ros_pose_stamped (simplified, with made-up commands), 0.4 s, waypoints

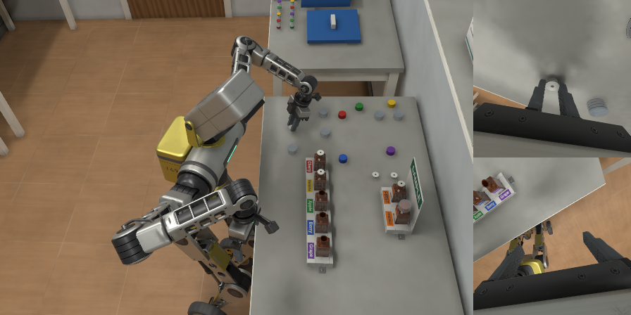R 281 -290 326, 0 0 -100, 0 -100 0, 110. L 179 431 22, -24 -20 -95, 64 -77 0, 25. Base. Camera 588 -893 1469, -30 58 -76, 92 37 -8
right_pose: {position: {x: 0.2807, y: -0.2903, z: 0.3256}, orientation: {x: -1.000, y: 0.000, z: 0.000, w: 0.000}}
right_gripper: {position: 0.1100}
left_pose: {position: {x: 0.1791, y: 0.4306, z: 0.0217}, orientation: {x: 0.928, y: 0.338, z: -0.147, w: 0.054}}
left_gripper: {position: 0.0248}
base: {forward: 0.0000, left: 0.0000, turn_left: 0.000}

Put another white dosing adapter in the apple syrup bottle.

left_pose: {position: {x: 0.1811, y: 0.4253, z: 0.0327}, orientation: {x: 0.928, y: 0.338, z: -0.147, w: 0.054}}
left_gripper: {position: 0.0002}
